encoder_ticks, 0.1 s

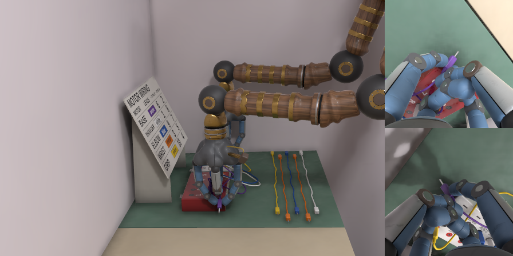R joints 10 15 0 79 0 -94 -100, 649 -345 46, 0 0 -100, 0 100 0, 0, tips 0 18 150, 14 0 178, 0 -24 112, -13 0 178. L joints 4 16 -18 79 5 -94 -76, 647 143 45, 0 0 -100, 0 100 0, 0, tips 0 -17 153, 15 0 179, 0 24 112, -12 0 178. Torso joints 604. Base. Camera 522 1474 600, 14 -96 -25, -99 -12 -6
2165,2224,2049,2945,2047,977,907,0,0,18,150,14,0,178,0,-24,112,-13,0,178,2093,2227,1841,2948,2102,978,1181,0,0,-17,153,15,0,179,0,24,112,-12,0,178,604,0,0,2048

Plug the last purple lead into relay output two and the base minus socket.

2161,2222,2047,2984,2047,941,913,0,0,21,146,7,0,175,0,-26,114,-6,0,174,2091,2227,1843,2983,2107,945,1191,0,0,-21,149,9,0,176,0,26,113,-5,0,174,604,0,0,2048
